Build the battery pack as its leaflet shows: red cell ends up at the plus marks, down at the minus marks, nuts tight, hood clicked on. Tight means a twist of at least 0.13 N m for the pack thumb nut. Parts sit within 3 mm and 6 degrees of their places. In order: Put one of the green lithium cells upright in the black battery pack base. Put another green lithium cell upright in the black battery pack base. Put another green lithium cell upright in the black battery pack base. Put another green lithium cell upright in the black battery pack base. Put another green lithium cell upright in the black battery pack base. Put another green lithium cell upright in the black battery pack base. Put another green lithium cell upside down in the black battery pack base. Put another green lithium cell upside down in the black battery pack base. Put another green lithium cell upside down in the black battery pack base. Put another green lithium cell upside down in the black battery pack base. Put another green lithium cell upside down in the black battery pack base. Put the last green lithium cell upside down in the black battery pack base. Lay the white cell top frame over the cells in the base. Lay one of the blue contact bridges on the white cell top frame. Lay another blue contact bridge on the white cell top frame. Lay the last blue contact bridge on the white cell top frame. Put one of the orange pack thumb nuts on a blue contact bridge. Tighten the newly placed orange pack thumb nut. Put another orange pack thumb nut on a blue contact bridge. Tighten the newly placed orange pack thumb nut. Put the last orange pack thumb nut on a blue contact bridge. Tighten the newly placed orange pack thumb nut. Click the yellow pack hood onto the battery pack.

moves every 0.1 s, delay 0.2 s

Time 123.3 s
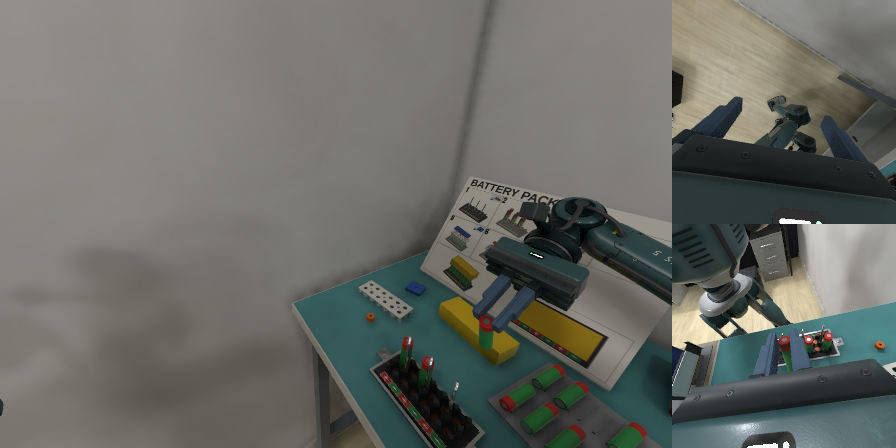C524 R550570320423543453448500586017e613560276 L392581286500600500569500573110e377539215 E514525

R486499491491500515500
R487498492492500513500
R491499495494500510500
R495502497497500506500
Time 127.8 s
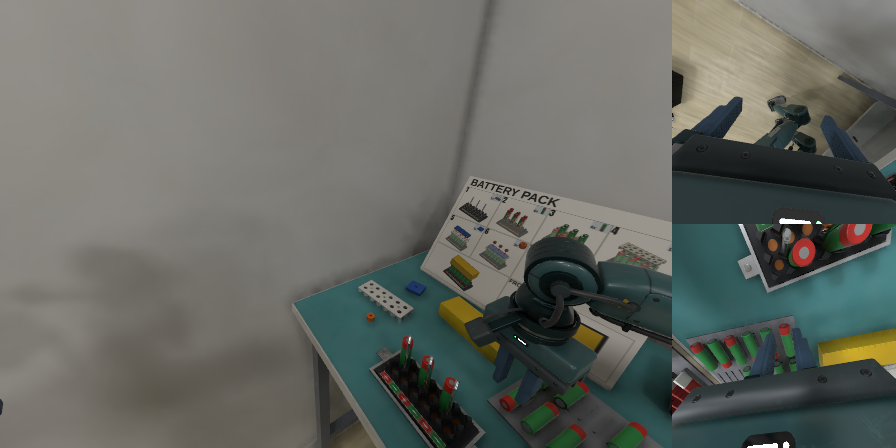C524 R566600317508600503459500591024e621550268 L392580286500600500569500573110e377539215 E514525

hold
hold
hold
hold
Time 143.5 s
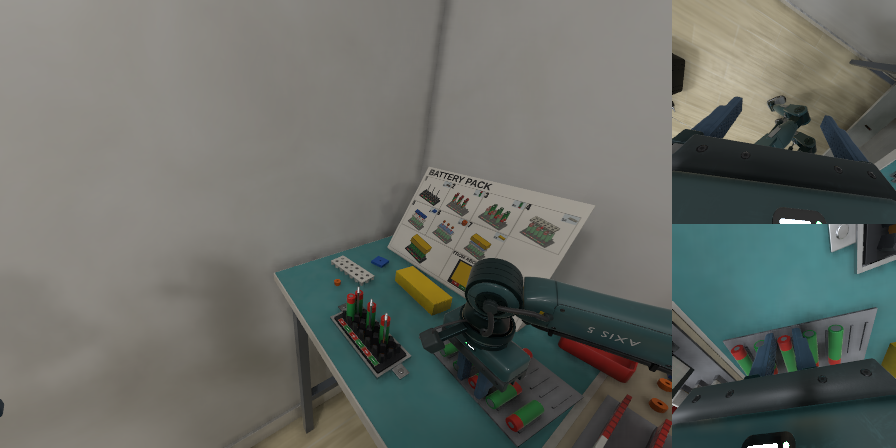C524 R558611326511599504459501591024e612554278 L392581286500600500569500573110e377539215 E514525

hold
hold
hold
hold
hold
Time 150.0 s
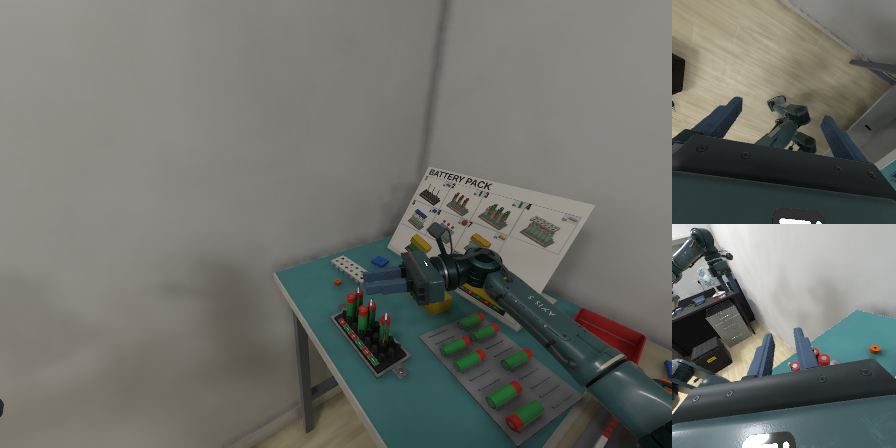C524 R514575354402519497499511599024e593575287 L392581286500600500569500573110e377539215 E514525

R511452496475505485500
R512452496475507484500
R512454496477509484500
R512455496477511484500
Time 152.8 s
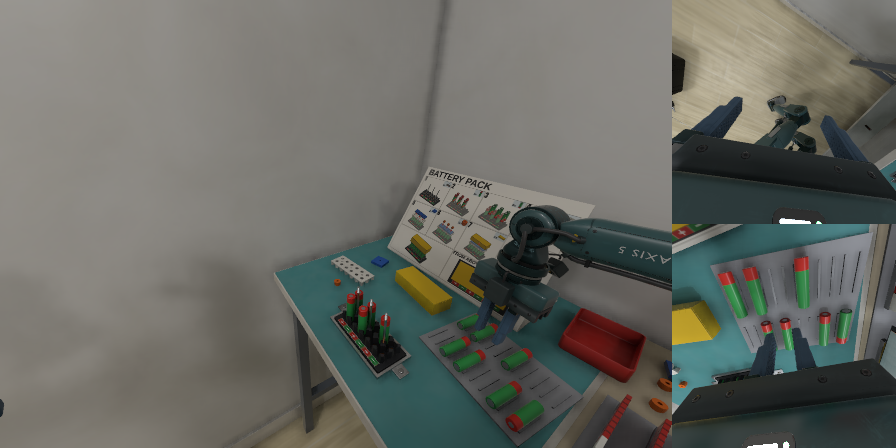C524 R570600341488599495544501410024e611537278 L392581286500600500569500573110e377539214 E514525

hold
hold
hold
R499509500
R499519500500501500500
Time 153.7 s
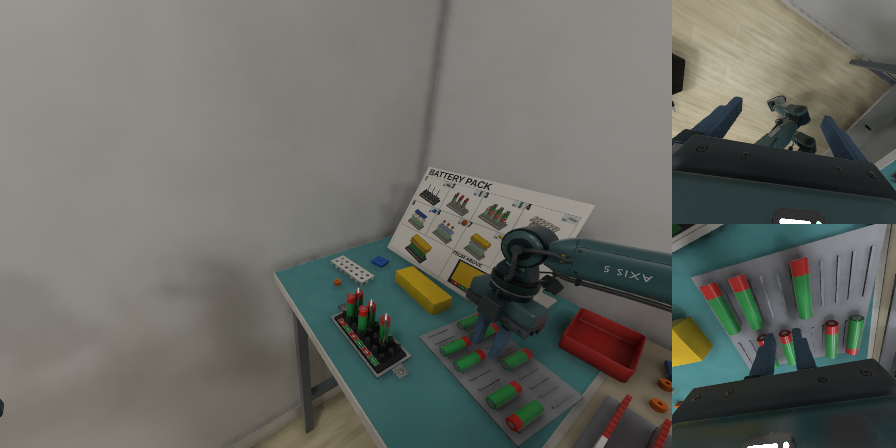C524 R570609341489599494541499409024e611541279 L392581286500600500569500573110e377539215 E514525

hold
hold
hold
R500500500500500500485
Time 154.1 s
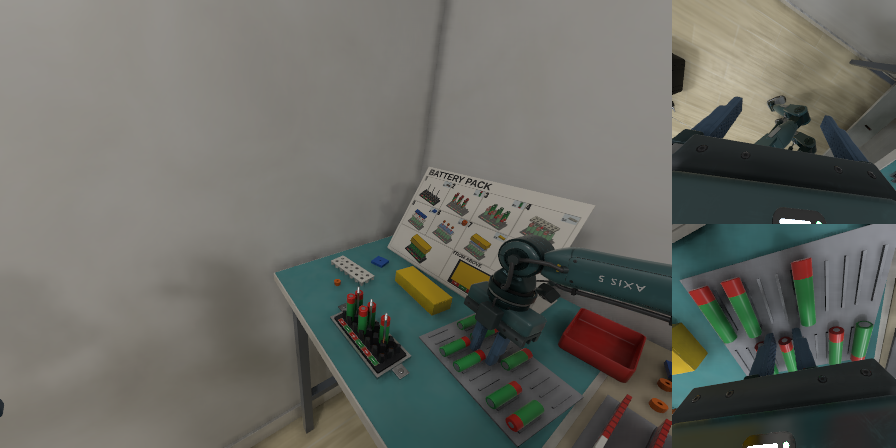C524 R570611341489599494541499409024e611542279 L392581286500600500569500573110e377539215 E514525

hold
hold
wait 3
R500487500
R499475500500499500500
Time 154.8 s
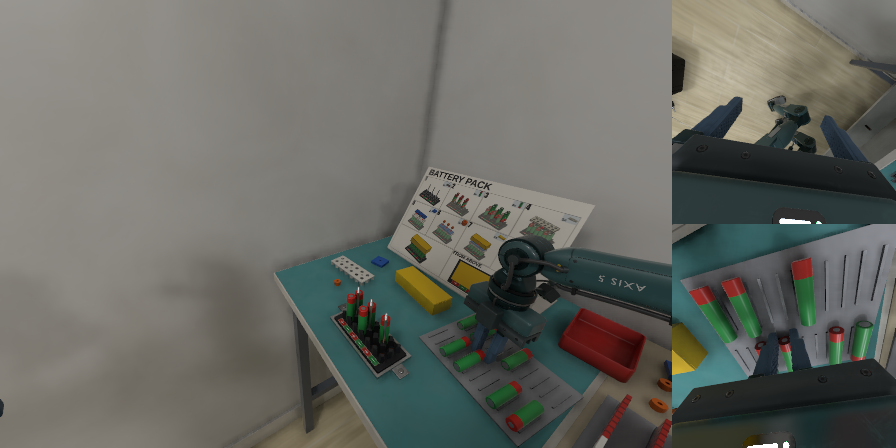C524 R570611341489599494541499409017e611542279 L392581286500600500569500573110e377539215 E514525

R498469500502497500500
R498471501503494500500
R496479502505487501500
R493487503508480502500
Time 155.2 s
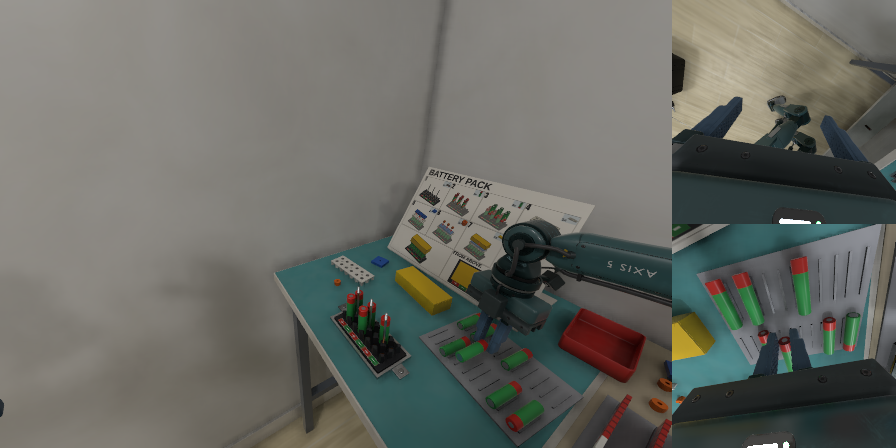C524 R570601341489599496544501410017e612537277 L392581286500600500569500573110e377539215 E514525

R491491504510476503500
R490490504512473503500
R489490504512473503500
R489490503512473503500
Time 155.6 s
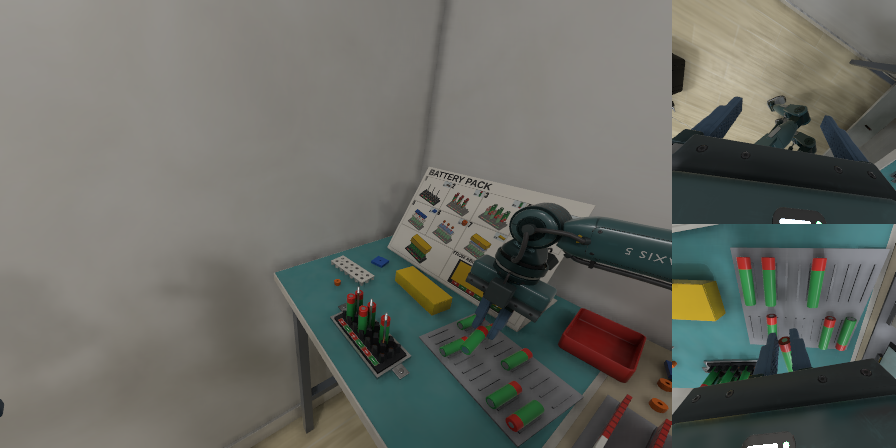C524 R567595342486599505569513428017e614537275 L392581286500600500569500573110e377539215 E514525

R488490503512473503500
R488489504512472503500
R489489504512472503500e503502497
R488489503512472503500e504501495
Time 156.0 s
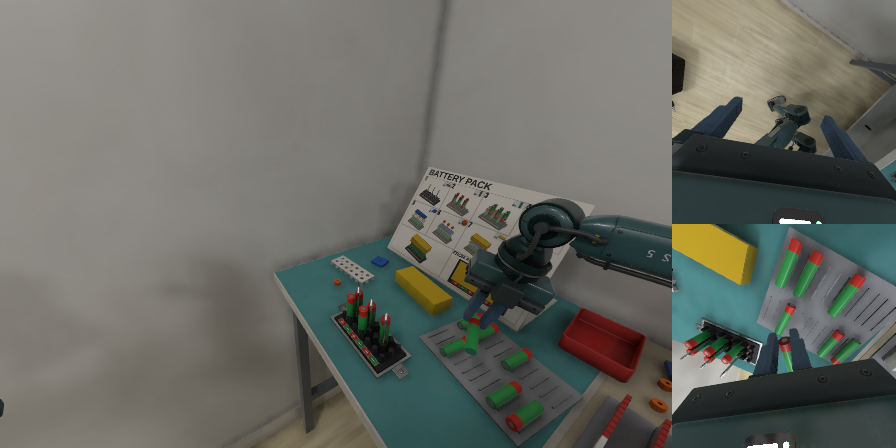C524 R562591344477596515590527465017e616538273 L392581286500600500569500573110e377539215 E514525

R488489502512473502500
R488489502512473502500
R488489502512472503500
R489489502512472503500
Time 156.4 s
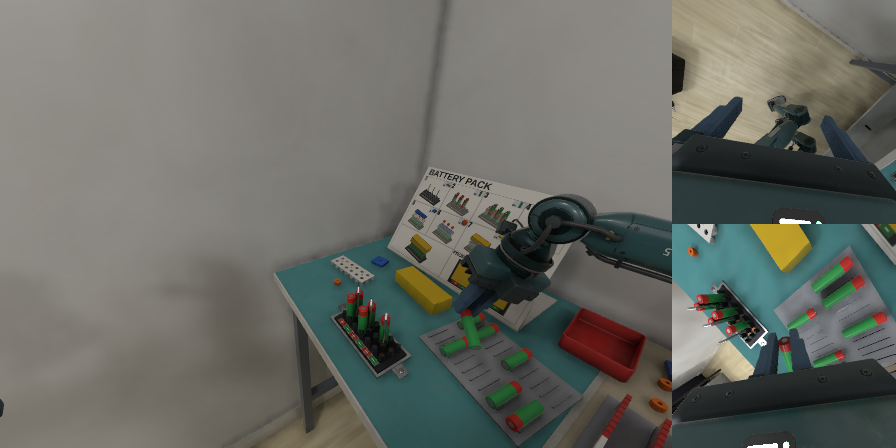C524 R556586345466592520594532510017e617539272 L392581286500600500569500573110e377539215 E514525

R489489502512472503500
R488489502512472503500
R488489501512472502500
R488489501512473502500
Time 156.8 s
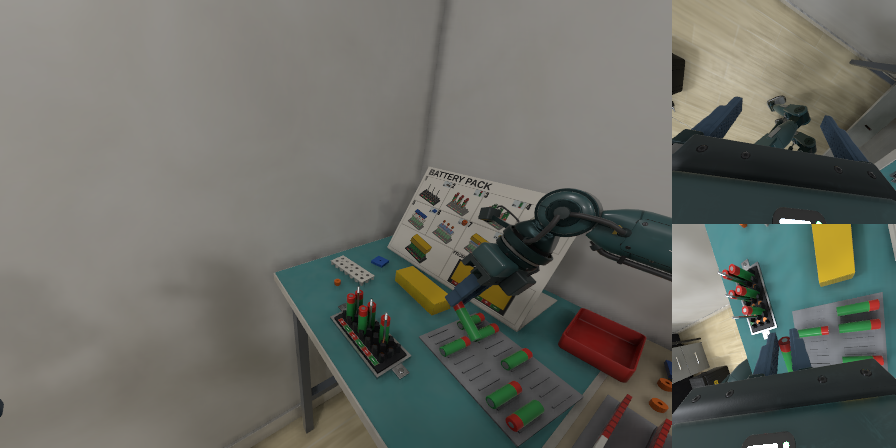C524 R552581346454586520579531553017e617543272 L392581286500600500569500573110e377539215 E514525

R488489501512472503500
R489490500512472503500
R489490500512472502500
R489489500512472502500
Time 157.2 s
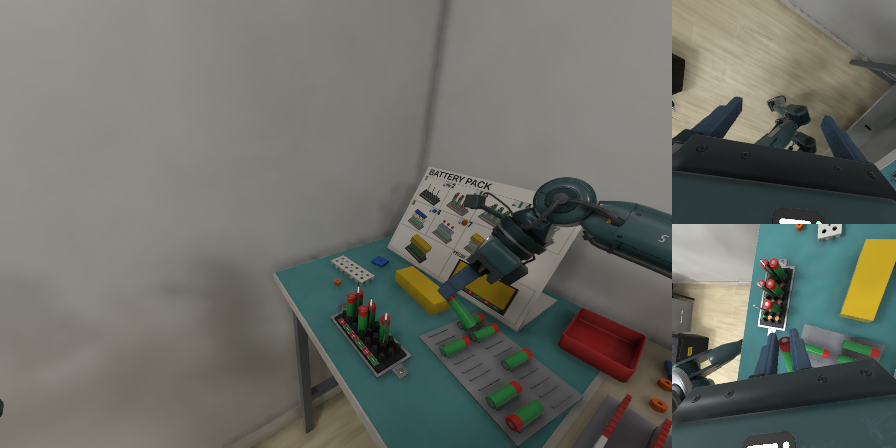C524 R546576346443581513549521584017e614545276 L392581286500600500569500573110e377539215 E514525

R489489500511474503500
R491491500510476503500
R493494500508482502500
R496496500505490501500
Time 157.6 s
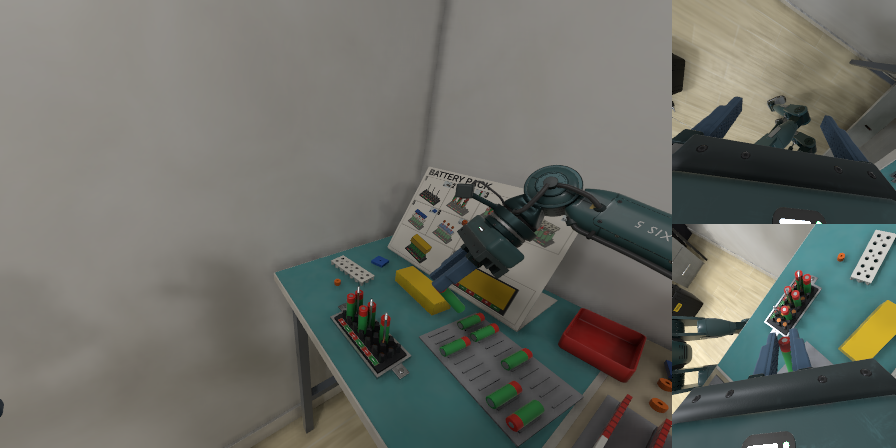C524 R542572346437577502511506599017e610547281 L392581286500600500569500573110e377539215 E514525

R498498500502496500500
hold
hold
hold
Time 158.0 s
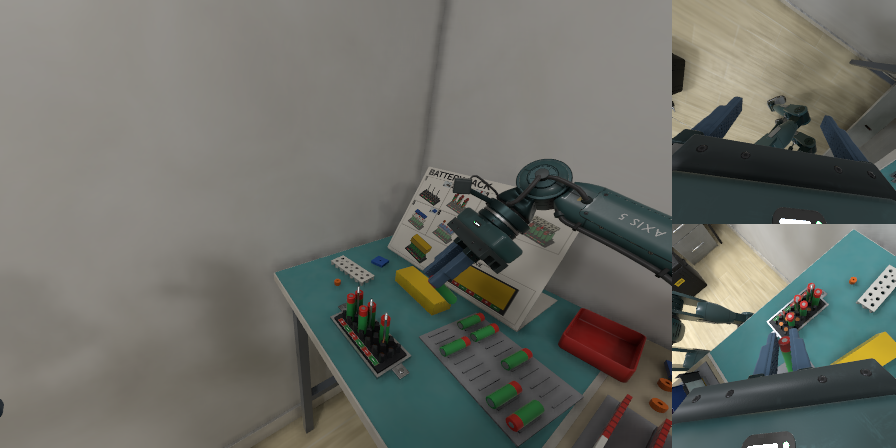C524 R540571346436576498497500600017e608547282 L392581286500600500569500573110e377539215 E514525

hold
R498500500500500502500
R495500500500500505500
R490500500500500510500e503508497
R485500500499500514500
R482500499499500517500
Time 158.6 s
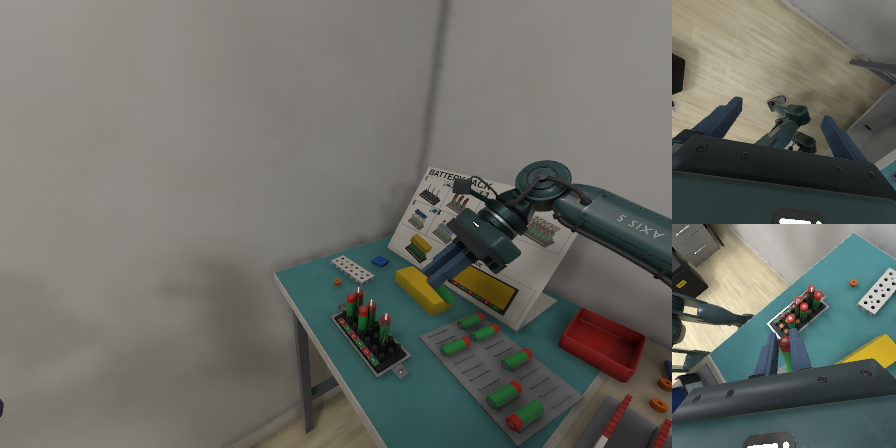C524 R539571346432573498497500600017e608549282 L392581286500600500569500573110e377539215 E514525

R480499500499500518500
R481499500499500518500
R481499499499500518500
R482499499500500519500
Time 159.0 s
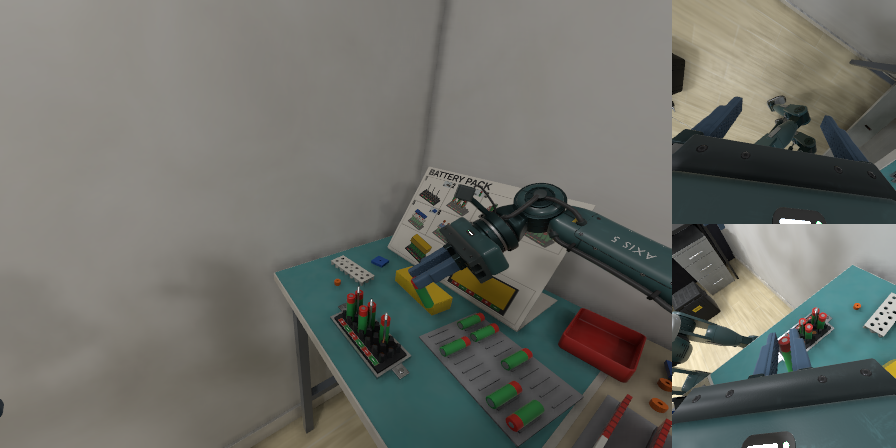C524 R532571346418557497497501600017e608555281 L392581286500600500569500573110e377539215 E514525

R482499499500500519500
R483499500499501517500
R484499500499501516500
R488499499499500513500
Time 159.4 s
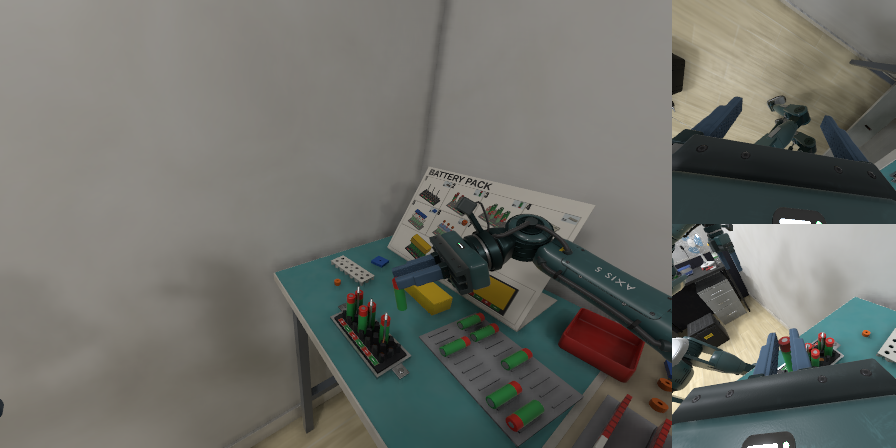C524 R524570346405532497497501600017e607566280 L392581286500600500569500573110e377539215 E514525

R492500499499500509500
R496504500500500505500
R498512500
R499525500
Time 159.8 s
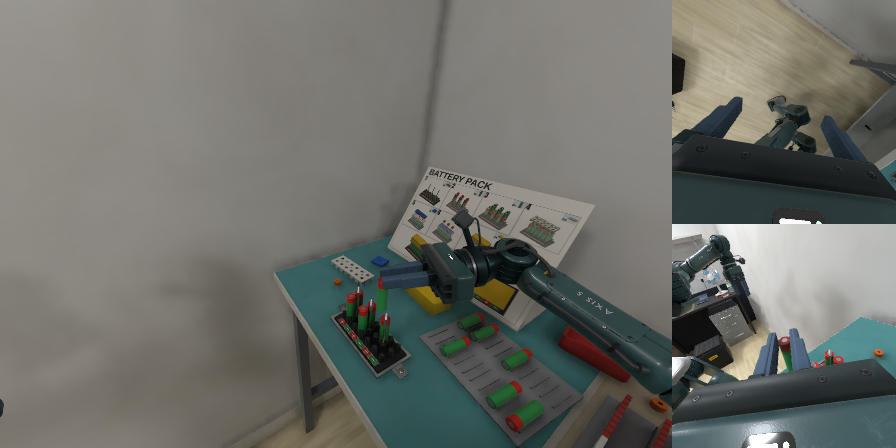C524 R519570345401514497498502600017e604575279 L392581286500600500569500573110e377539214 E514525

R500536500
R500535500
R500529500
R500521500
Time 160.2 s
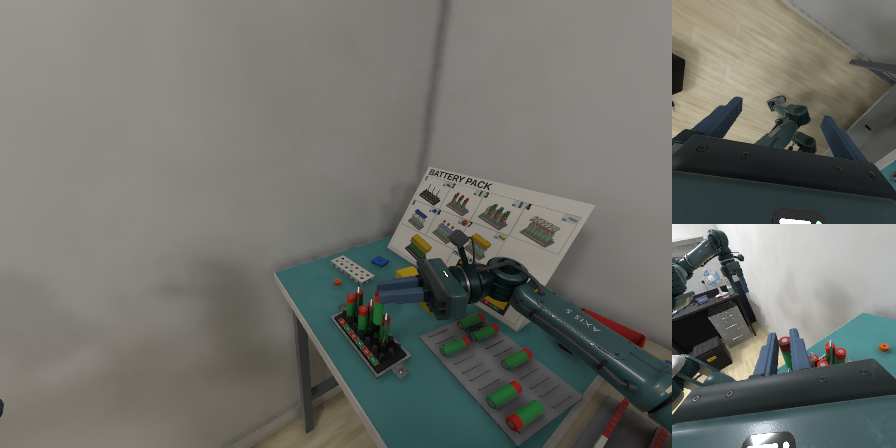C524 R518580345401512498498502600017e602580278 L392581286500600500569500573110e377539215 E514525

R500515500
R500511500
R500510500
R500507500
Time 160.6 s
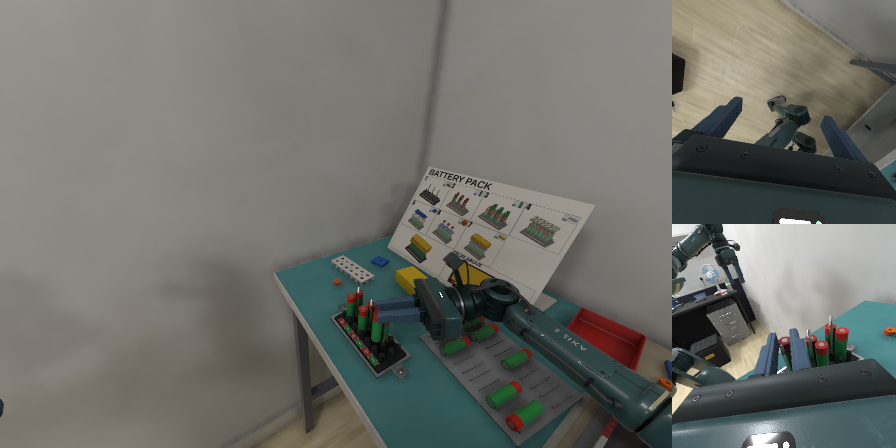C524 R518590345401512497498502600017e600584277 L392581286500600500569500573110e377539215 E514525

R500504500
R500502500
hold
hold
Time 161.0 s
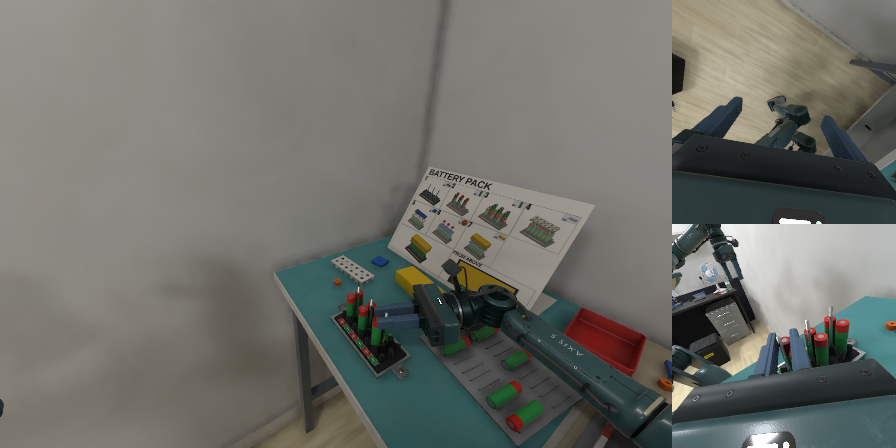C524 R518593345401512497498502600017e600585277 L392581286500600500569500573110e377539215 E514525

hold
R500500500500500500515
R500500500500500500508
hold
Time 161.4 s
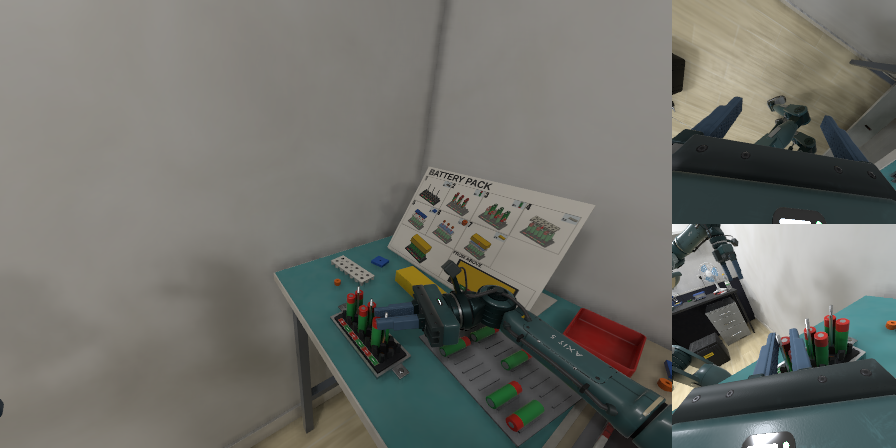C524 R518593345401512497498502600021e600585277 L392581286500600500569500573110e377539215 E514525

hold
R500495500
R500486500
R502475500500500499500e508485503
R504468500501499497503
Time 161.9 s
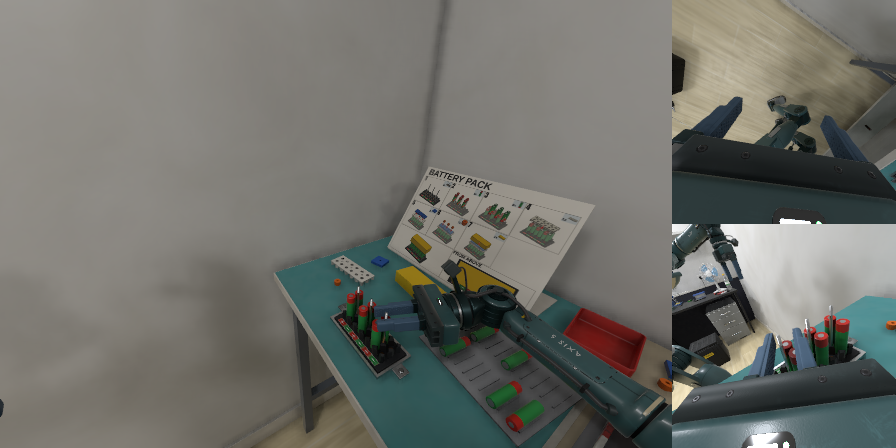C524 R518592345401512497498502600025e600584277 L392581286500600500569500573110e377539215 E514525

R509472502502498492500
R517483504503496485500
R525493506505495478496
R531497507506495473500
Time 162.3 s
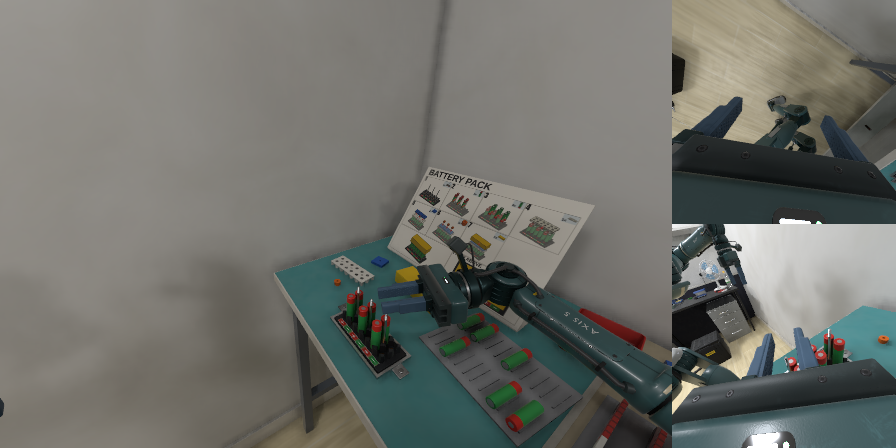C524 R521580346402521496496500600028e604574280 L392581287500600500569500573110e377539215 E514525

R533498508507494472500
R534499509507494471500
R533505508507494471500
R532514508507494470500
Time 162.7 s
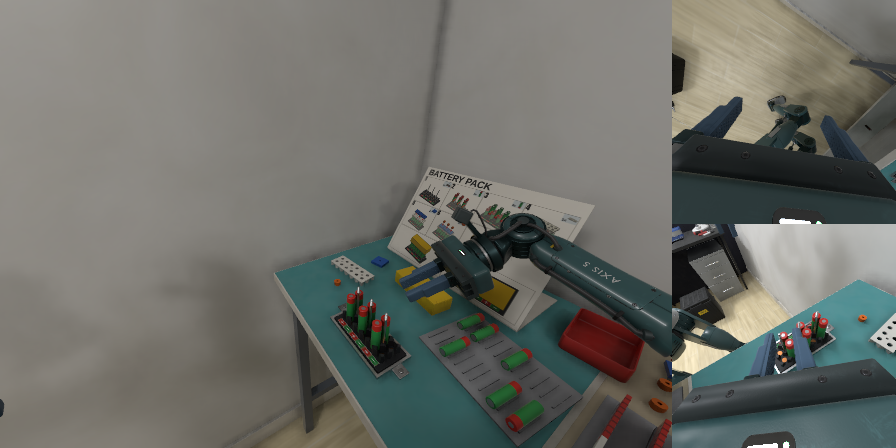C524 R534579349418557492486494599024e604557285 L392581286500600500569500573110e377539215 E514525

R530522508507494471500
R530525508507494471500
R530526507507494471500
R529526507507493470500
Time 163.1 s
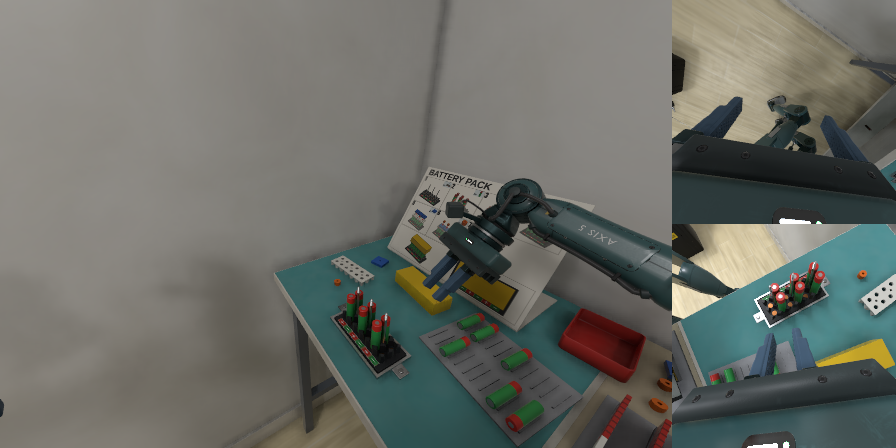C524 R548585353451587494474492596024e601548287 L392581286500600500569500573110e377539214 E514525

R529525508507494471500
R528523508507495473500
R523519506505495478500
R515511505503497485500
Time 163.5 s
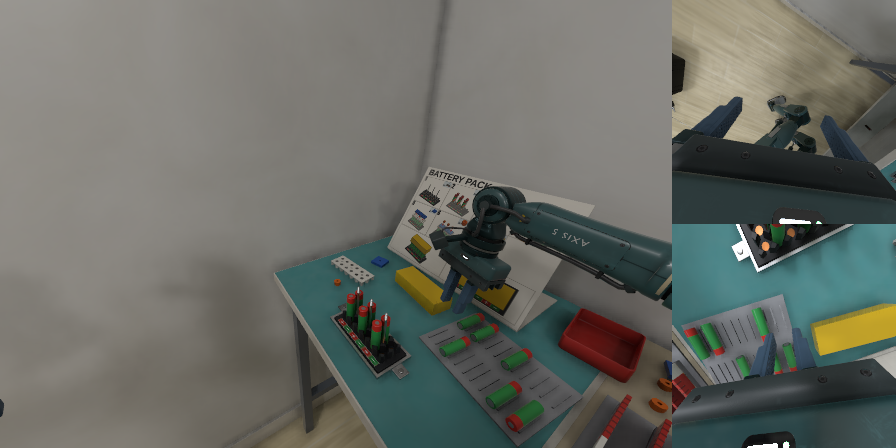C524 R559595355487599499463496593024e599545288 L392581286500600500569500573110e377539214 E514525

R507505503502499492500
hold
hold
R500500500
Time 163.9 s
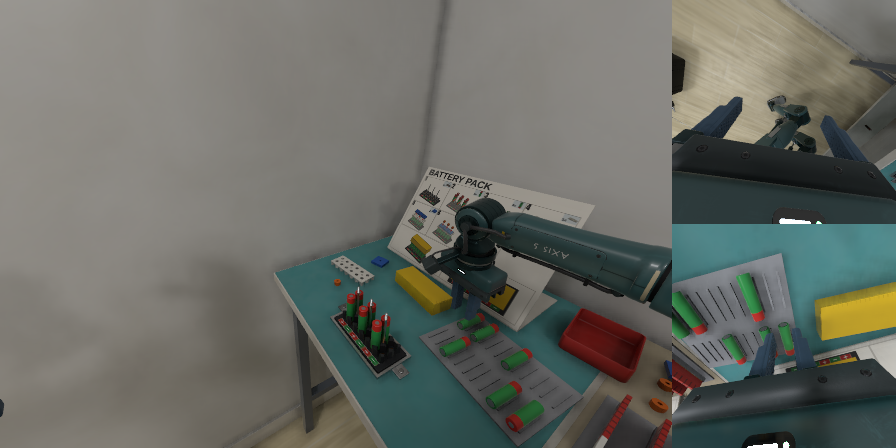C524 R566601358511599505458500591024e598544290 L392581286500600500569500573110e377539215 E514525

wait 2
R500510500
R501519500499500500500
R501522500
R500518500
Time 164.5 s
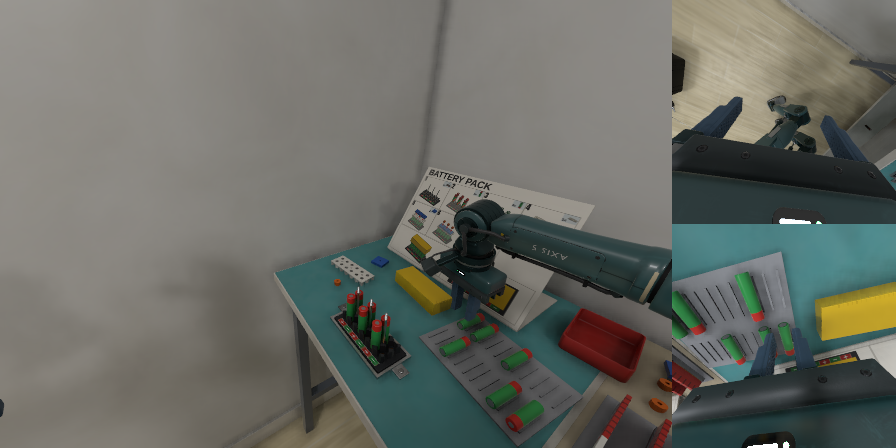C524 R567604358511599505458500591024e597546290 L392581287500600500569500573110e377539215 E514525

R500513500
R500509500
R500505500
R500502500
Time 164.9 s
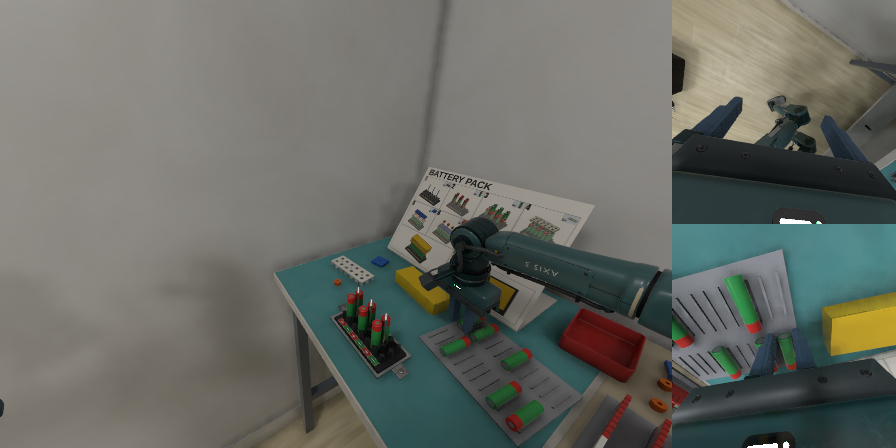C524 R567611358511599504458501591024e597549290 L392581286500600500569500573110e377539215 E514525

hold
R500500500500500500485
hold
hold
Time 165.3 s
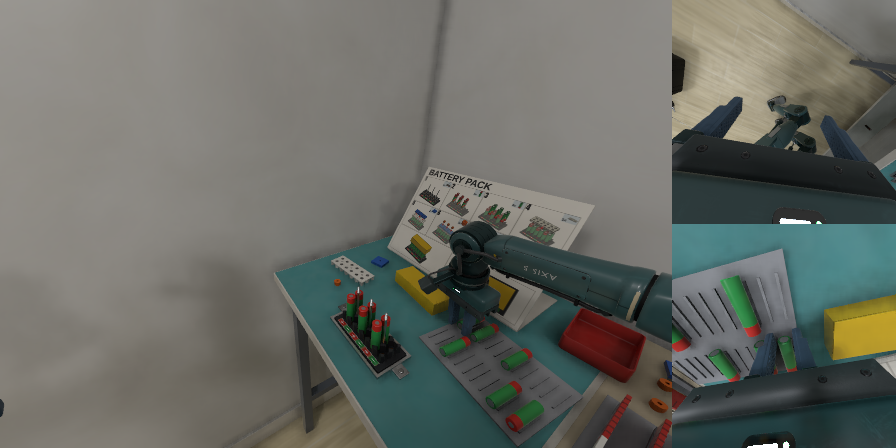C524 R567612358511599504458501591019e597549290 L392581286500600500569500573110e377539215 E514525

hold
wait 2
R500487500
R499475500
R497467500500501502500
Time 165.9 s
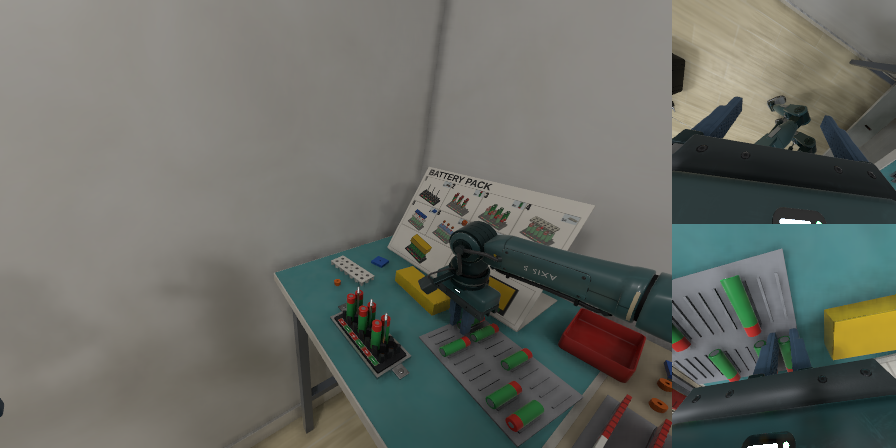C524 R567612358511599504458501591017e597549290 L392581286500600500569500573110e377539215 E514525

R493468501500502505500
R486471502498505511500
R477474503496508517500
R470474505495510522500
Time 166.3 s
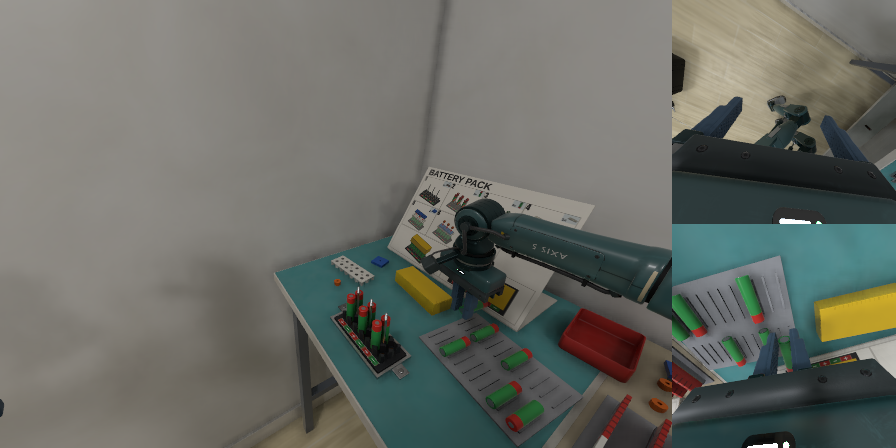C524 R565599358508600504460499592017e597544290 L392581286500600500569500573110e377539215 E514525

R467471505494512525500
R466469506494512526500
R467468506494512526500
R468469506494512526500
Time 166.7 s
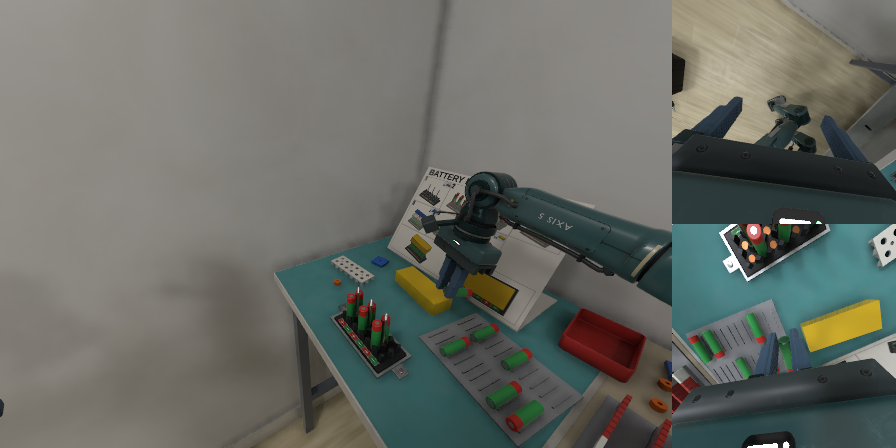C524 R553587360477597498474496597017e594543292 L392581286500600500569500573110e377539214 E514525

R471471506495511524500
R479479505497507517500
R488488503498504509500
R495495501499502504500
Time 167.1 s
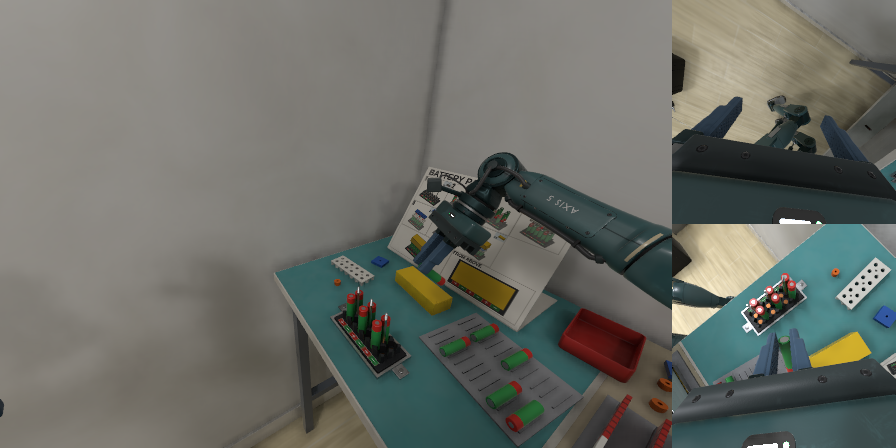C524 R540574362443582497493499600017e591545293 L392581286500600500569500573110e377539215 E514525

hold
hold
R500500500
hold
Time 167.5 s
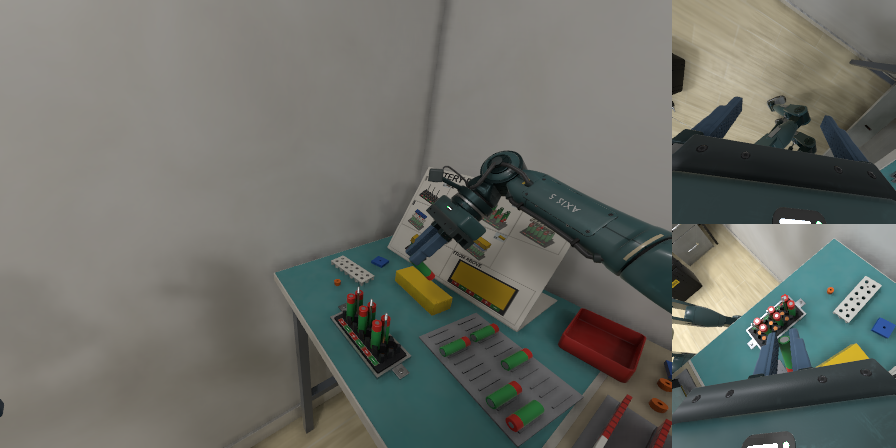C524 R536571363436577498497500600017e591546293 L392581286500600500569500573110e377539214 E514525

hold
R497500500500500502500
R493500500500500506500
R488500500500500511500
R483500500499500516500
R480500499499500519500e503518498
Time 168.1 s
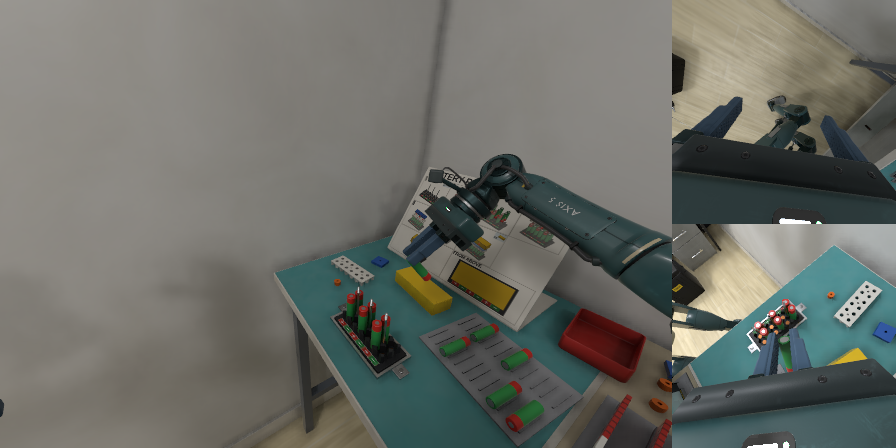C524 R534571363429571498497500600017e591548293 L392581286500600500569500573110e377539215 E514525

R479500499499500519500e502519497
R480499499500501519500e501523498
R480499500500501520500
R481499500499500520500
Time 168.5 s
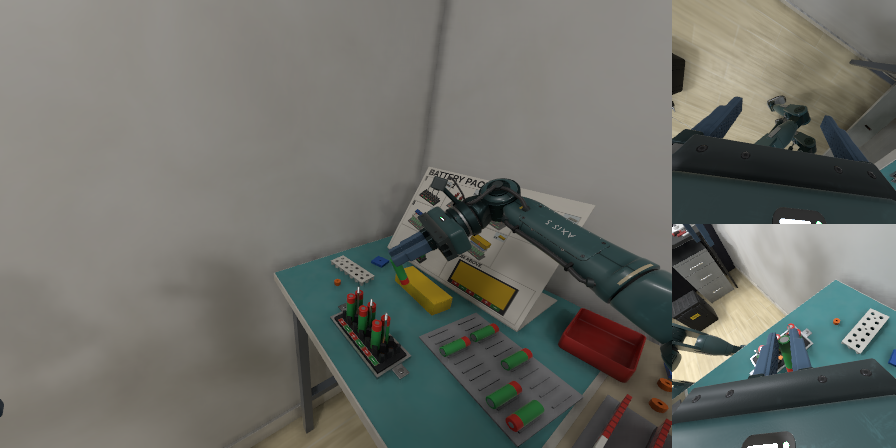C524 R525571363413549498497500600017e592557293 L392581286500600500569500573110e377539215 E514525

R481499500499500519500
R482499499500500518500
R485499499500500515500
R491500500499500510500
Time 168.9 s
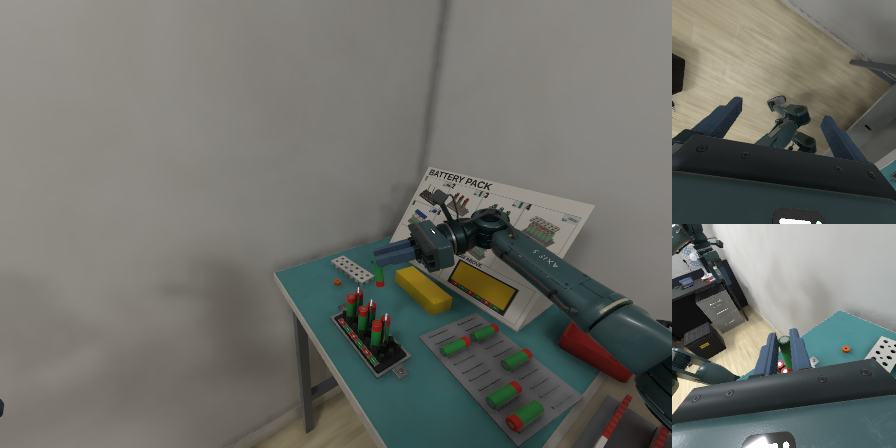C524 R517570362403522498498500600017e589568292 L392581286500600500569500573110e377539214 E514525

R496503500500500505500
R498515500500500502500
R499528500
R500536500
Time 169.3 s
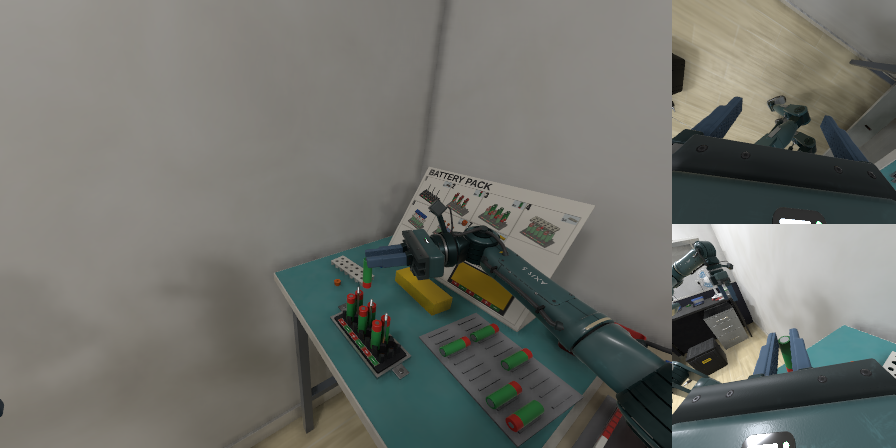C524 R514573362401513498498500600017e586573291 L392581287500600500569500573110e377539215 E514525

R500537499
R500529499
R500519500
R500514500
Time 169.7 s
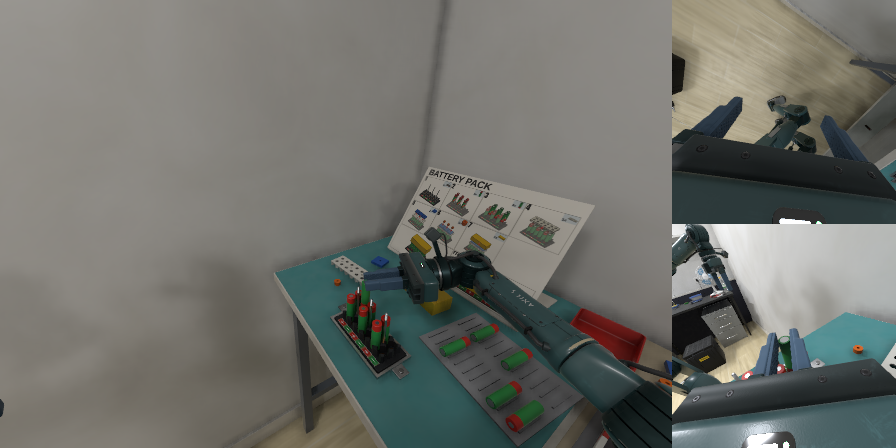C524 R514586362401512497498501600017e584577290 L392581286500600500569500573110e377539214 E514525

R500512500
R500508500
R500505500
hold
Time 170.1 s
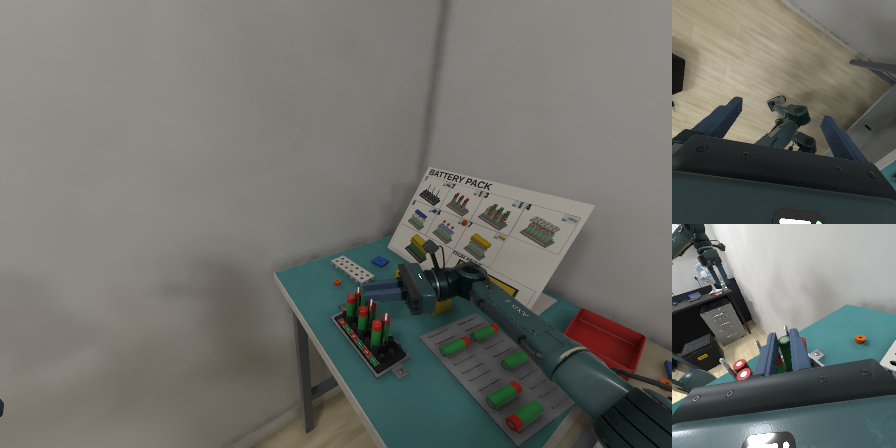C524 R514592362401512498498500600017e582580290 L392581286500600500569500573110e377539214 E514525

R500501500
hold
hold
R500500500500500500515
R500500500500500500508
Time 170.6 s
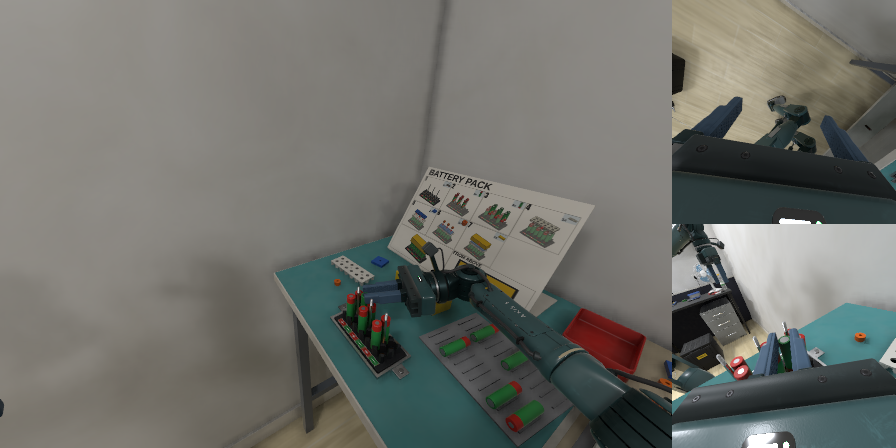C524 R514593362401513497498501600017e582580290 L392581286500600500569500573110e377539214 E514525

hold
hold
R500498500
R500490499
